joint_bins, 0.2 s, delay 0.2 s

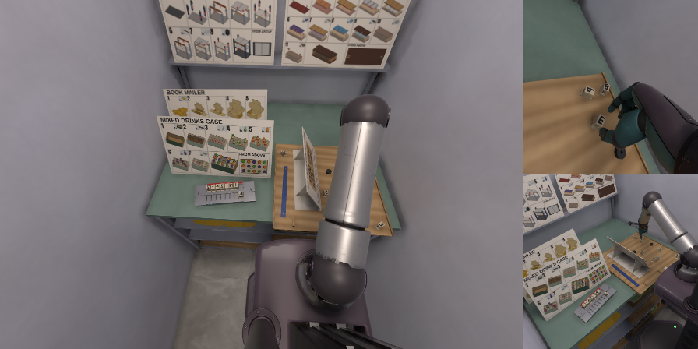R joints 11 63 -21 79 -13 9 47, 623 -305 84, -1 0 -100, 62 -79 -1, 19, tips 15 23 124, 15 71 126, 6 44 74, -10 41 66, -21 39 59. Torso joints 820. Base. Head 3 57. Camera 13 156 842, 54 3 -84, 5 -100 0

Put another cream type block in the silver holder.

128 128 128 128 128 128 128 50 128 128 128 128 128 128 128 128 128 128 128 128 128 128 128 128 128 128 128 128 128
